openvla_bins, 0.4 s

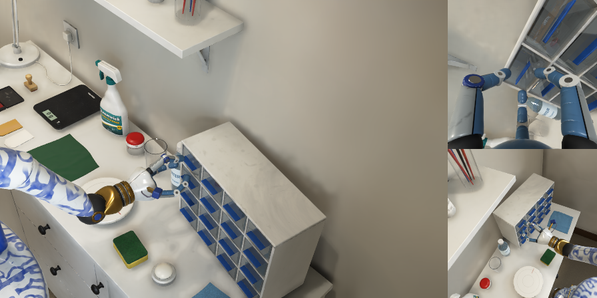R -117 49 1322, 79 -37 48, -8 72 69, 46, tips 0 -30 146, 27 16 146, -27 16 147. Camera 1222, 8 -72 -69

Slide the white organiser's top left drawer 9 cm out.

140 123 135 128 128 128 59 128 133 128 124 126 128 132 126 128
